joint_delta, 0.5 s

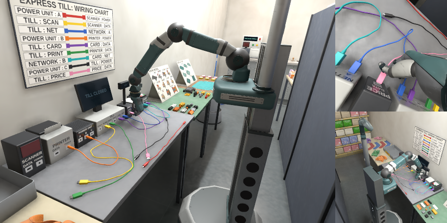R joints -2 65 81 35 -160, 639 -4 841, 56 -19 -80, -77 25 -59, 0, tips 54 53 113, 21 49 122, 5 37 70. Torso joints 752. Base. Camera 108 1126 1343, 24 -90 -36, -96 -28 5

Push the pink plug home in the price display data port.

R504510470515495500i498480485m500500500 B500500500
